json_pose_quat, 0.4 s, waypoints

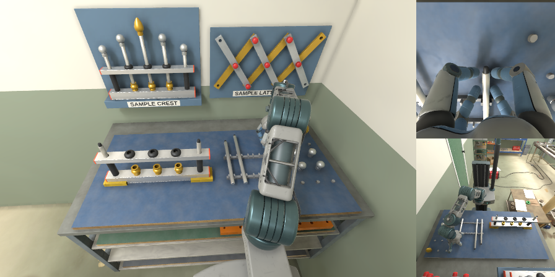R 656 -178 47, -7 0 -100, -71 -70 5, 39, tips 0 -30 157, 29 0 157, 0 28 157, -28 0 157. Base. Head -4 43. Camera 23 157 683, 73 -5 -68, -6 -100 0
{"arm": {"position": [0.656, -0.178, 0.047], "rotation": [0.014, 0.922, -0.386, -0.033], "gripper": 0.039, "thumb": [0.000, -0.030, 0.157], "index": [0.029, 0.000, 0.157], "middle": [0.000, 0.028, 0.157], "ring": [-0.028, 0.000, 0.157]}, "base": [0.000, 0.000, 0.000], "head": [-0.064, 0.749]}

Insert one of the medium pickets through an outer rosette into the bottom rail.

{"arm": {"position": [0.655, -0.177, 0.047], "rotation": [0.016, 0.922, -0.386, -0.032], "gripper": 0.029, "thumb": [0.000, -0.025, 0.158], "index": [0.025, 0.000, 0.158], "middle": [0.000, 0.023, 0.158], "ring": [-0.024, 0.000, 0.158]}}
